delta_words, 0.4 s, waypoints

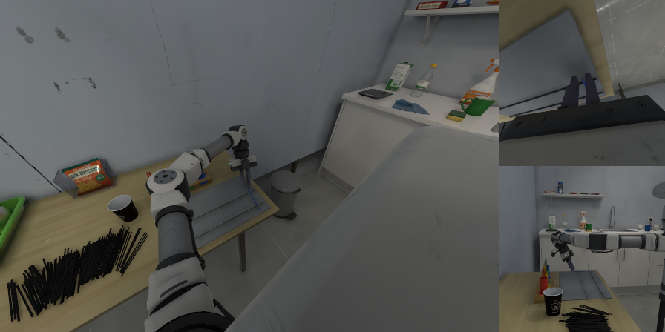R -12 541 528, 16 90 -40, 93 0 36, 13. Base. Camera 572, 0 64 77, 100 0 0

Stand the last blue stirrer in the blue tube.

R right 1 down 12 near 2 B500500500
